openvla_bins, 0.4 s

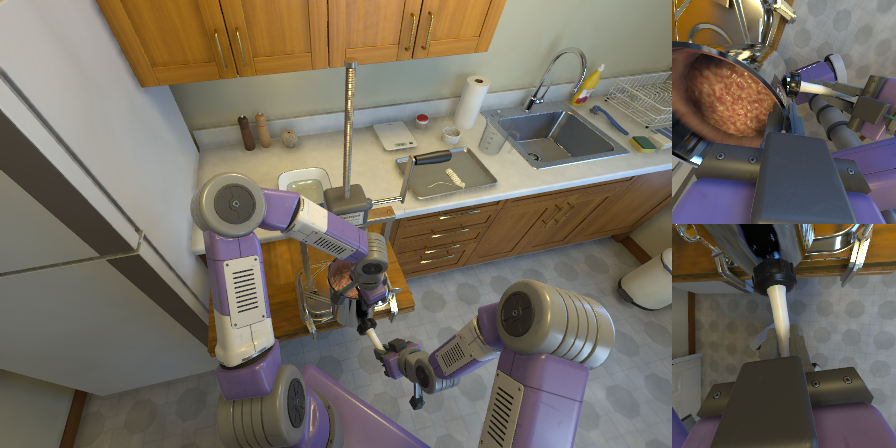R 128 353 816, -36 21 91, 88 -24 40, 18. L 78 207 784, 3 65 76, 44 68 -59, 8. Camera 966, 0 -62 -78

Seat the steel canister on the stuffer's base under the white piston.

100 128 158 132 152 159 0 113 124 159 132 150 159 0
